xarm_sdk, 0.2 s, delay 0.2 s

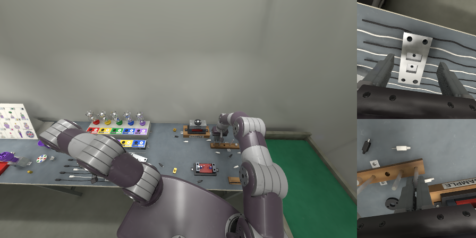R 546 -43 111, 0 0 -100, -35 94 0, 9. L 62 550 61, 0 0 -100, -42 91 0, 84. Base. Camera 14 33 869, 60 25 -76, 39 -92 0
right.set_servo_cartesian([545.7, -42.8, 111.2, 179.9, 0.0, -159.3])
right.set_gripper_position(80)
left.set_servo_cartesian([62.0, 550.3, 60.6, 179.9, 0.1, -154.9])
left.set_gripper_position(758)
base.move(0.0, 0.0, 0.0)

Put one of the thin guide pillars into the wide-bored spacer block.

right.set_servo_cartesian([515.0, -32.9, 152.3, 179.9, 0.0, -159.4])
right.set_gripper_position(0)
left.set_servo_cartesian([61.7, 550.3, 60.6, 179.9, 0.2, -154.9])
base.move(0.0, -0.1, 0.0)
